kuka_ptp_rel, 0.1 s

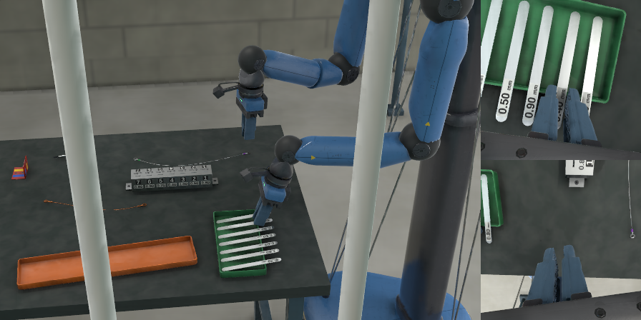R joints -17 5 110 0 -112 -168, 444 -104 178, 5 2 -100, 9 -100 -1, 10. L joints -19 -4 92 -4 -69 -167, 460 97 34, 32 -4 -95, -12 -99 0, 13. Torso joints 816. Base. Camera 862 1617 1242, -19 -82 -55, -97 22 0

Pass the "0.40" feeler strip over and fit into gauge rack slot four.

L: PTP_REL {A1 -0.01, A2 -0.01, A3 0.08, A4 0.00, A5 -0.07, A6 -0.01}
L: GRIP(11.8)
